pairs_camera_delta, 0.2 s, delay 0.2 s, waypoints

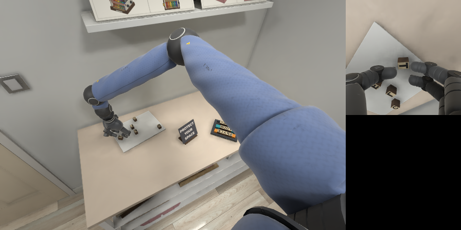R -326 122 966, 3 56 83, -96 -20 17, 24, tips 0 -24 159, 15 23 161, -15 22 160. Camera 810, 0 -71 -70

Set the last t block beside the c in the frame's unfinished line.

position x=+1 y=+5 z=+6 rotation rx=+0.2 ry=+0.2 rz=+0.6 grip=+1 thumb thumb_x=+0 thumb_y=+0 thumb_z=+0 index index_x=+0 index_y=+1 index_z=+0 middle middle_x=+0 middle_y=+0 middle_z=+0
